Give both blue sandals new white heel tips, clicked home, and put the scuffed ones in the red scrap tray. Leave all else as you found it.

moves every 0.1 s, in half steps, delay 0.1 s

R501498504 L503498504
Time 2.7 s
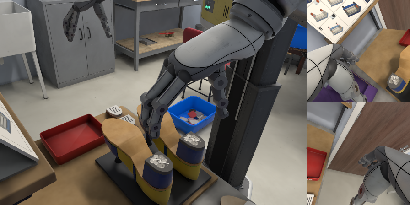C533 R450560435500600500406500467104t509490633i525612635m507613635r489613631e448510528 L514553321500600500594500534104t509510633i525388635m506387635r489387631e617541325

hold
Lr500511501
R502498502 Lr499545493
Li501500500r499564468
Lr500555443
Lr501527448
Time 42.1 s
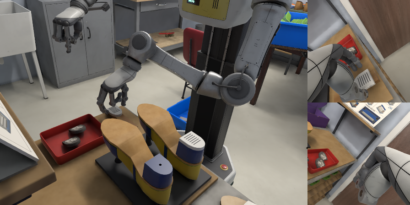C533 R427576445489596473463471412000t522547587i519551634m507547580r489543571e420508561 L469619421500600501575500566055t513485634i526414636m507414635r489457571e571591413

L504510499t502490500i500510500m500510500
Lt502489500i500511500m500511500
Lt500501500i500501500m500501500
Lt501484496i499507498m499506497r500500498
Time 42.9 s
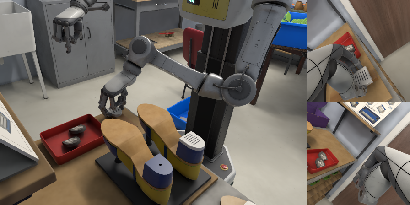C533 R427577445489596473463471412000t522547587i519551634m507547580r489543571e420508561 L469619421500600501575500566038t514476634i526422635m507422635r489457568e571591413

L502424500t505457483r500500497
L502406500t505457483r500500497e462474481
L502394500t505456483r500499497e455468478
L505388495t505456483r500499497e451464479
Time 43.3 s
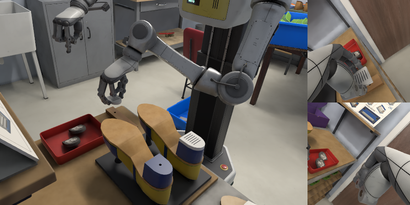C533 R427577445489596473463471412000t522547587i519551634m507547580r489543571e420508561 L469603421499600501575500566038t514477634i526423636m507423635r489456565e565587410

L508390486t505456483r500499497e455462480
L520406464t505456482r500499498e476464470
L531426437t505456482r500499498
L540456413t505456482r500499499
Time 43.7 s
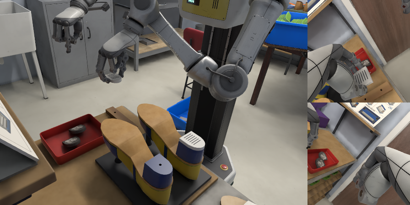C533 R427577445489596473463471412000t522547587i519551634m507547580r489543571e420508561 L472583416499600501575500566038t514477634i526423636m507423635r489455561e561580404

L544482402t505456482r500499499
L548496397t504456483
L548498399498498500500t504456483
L548500399t504456482e565484459
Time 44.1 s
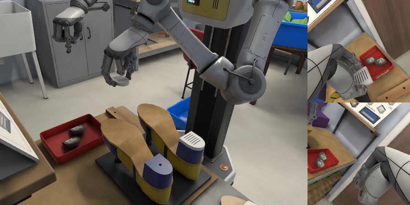C533 R427576445489596473463471412000t522547587i519551634m507547580r489543571e420508561 L480579396500600501575500566038t514477634i526422636m507423635r489454560e572578395

L546500400t504456482
L548500397t504456482
L548500399t504456482
L548500399t504456482
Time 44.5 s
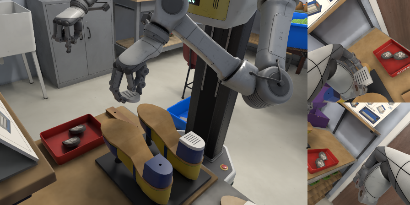C533 R427576445489596473463471412000t522547587i519551634m507547580r489543571e420508561 L489580375500600500575500567038t514476634i526422636m507423635r489454560e586575388

L546498400t504456482
L546500400t504456482
L546500400t504456482
L545500404498498500500t504456482
